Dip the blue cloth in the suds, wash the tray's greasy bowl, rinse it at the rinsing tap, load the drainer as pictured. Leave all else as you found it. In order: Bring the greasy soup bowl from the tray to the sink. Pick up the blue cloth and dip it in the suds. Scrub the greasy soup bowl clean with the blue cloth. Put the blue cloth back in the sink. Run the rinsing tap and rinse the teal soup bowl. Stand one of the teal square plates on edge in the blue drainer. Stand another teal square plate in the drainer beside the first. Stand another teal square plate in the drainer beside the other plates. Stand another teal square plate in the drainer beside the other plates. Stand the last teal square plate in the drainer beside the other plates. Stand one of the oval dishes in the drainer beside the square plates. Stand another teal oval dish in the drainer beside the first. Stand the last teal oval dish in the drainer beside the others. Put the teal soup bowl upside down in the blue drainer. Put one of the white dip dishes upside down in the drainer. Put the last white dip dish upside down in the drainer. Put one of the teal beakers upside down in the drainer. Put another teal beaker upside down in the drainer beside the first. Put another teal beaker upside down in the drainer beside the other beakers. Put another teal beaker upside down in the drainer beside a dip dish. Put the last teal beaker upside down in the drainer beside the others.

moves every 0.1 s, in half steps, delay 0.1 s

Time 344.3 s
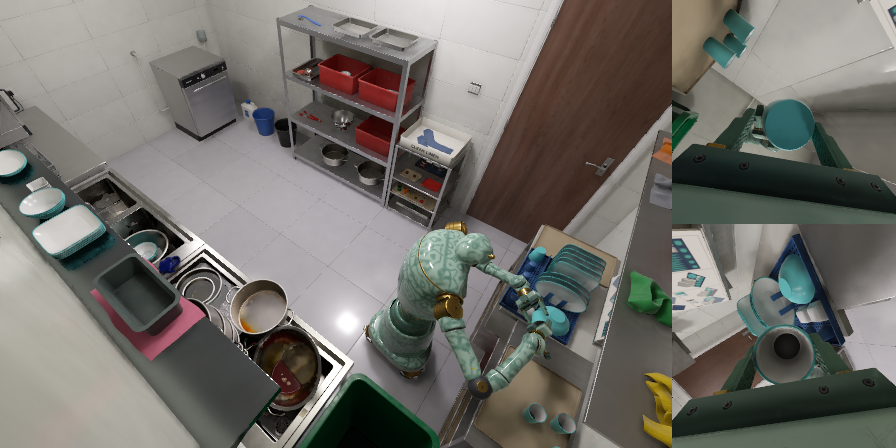C550 R745863404565547560451586485070e649854335 L745867411499483401550414514078e712904522

L500500500500500500460
L500500500500500500460
L500498500500500500460
R500496502502500498500 L498502502502500500490
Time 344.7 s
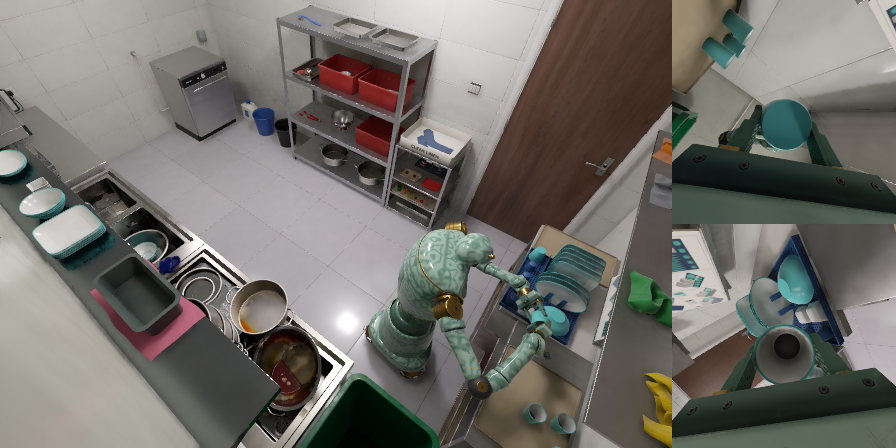C550 R744863404565548559450586485070e649854335 L745867411499482402550415515060e712904522

L498502502502500500490
L498502500500500500490
hold
R500496500
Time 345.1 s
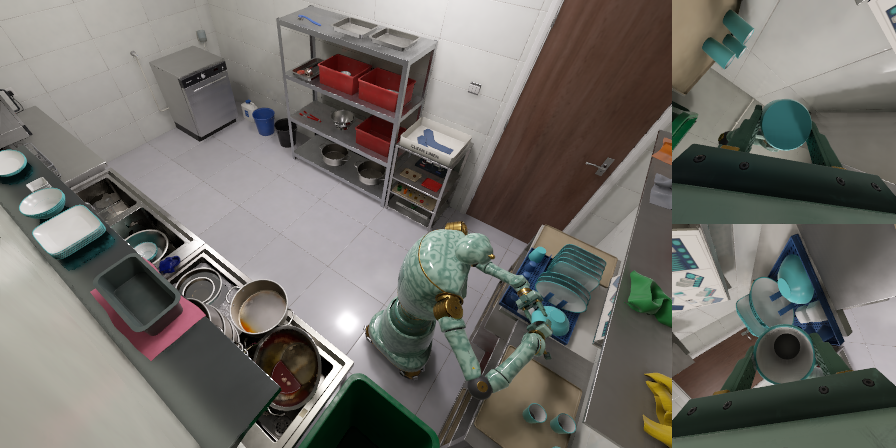C550 R744863404565548560451586485070e649854335 L745867411499483402550415515060e712904522

hold
hold
hold
R500496502502500498524
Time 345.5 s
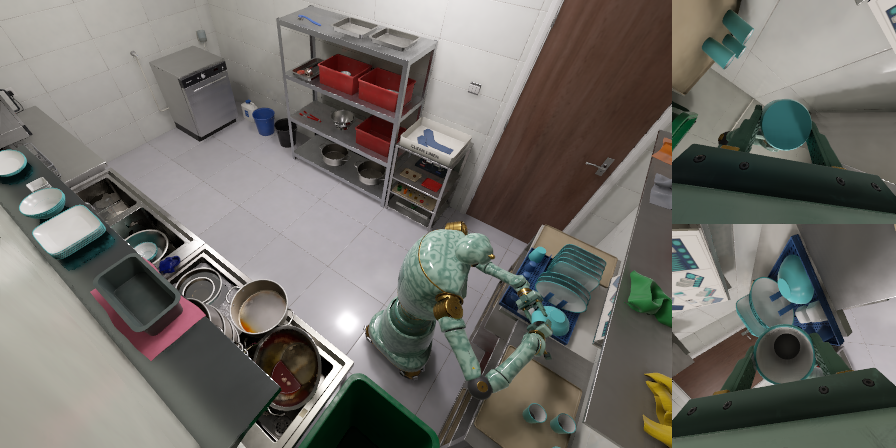C550 R744863404564548560451586485070e649854335 L745867411499483402550415515060e712904522

hold
hold
R500500500500500500500
R497498495 L501500506
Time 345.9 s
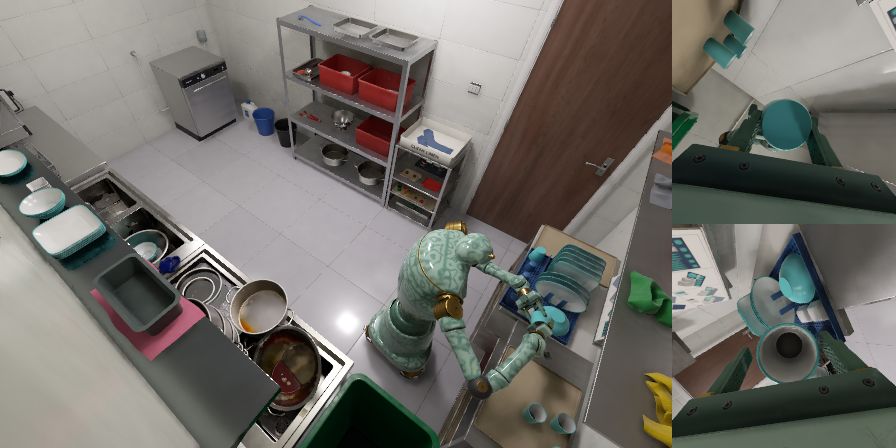C550 R745863404565547560451586485094e649854335 L745867411499483401550415514060e712904522

R491492486 L503502513502502498500
R482488471 L507506526505502495500
R477484456498502502500 L508508537511504488500
R476488448494506507503 L509508545521506480500
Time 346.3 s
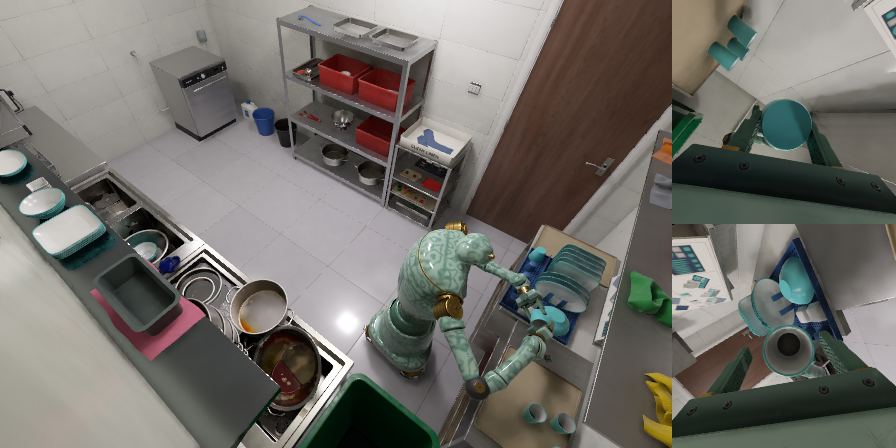C550 R741860396565548559450585485095e644852333 L747869417496489401545411508060e713903527

R479496444489512512500 L508506549528508473500
R483508445484516515500 L508506551533510470500
R487516448482518519500 L506506548533512470500
R489518446481520521500 L508506549535512469500
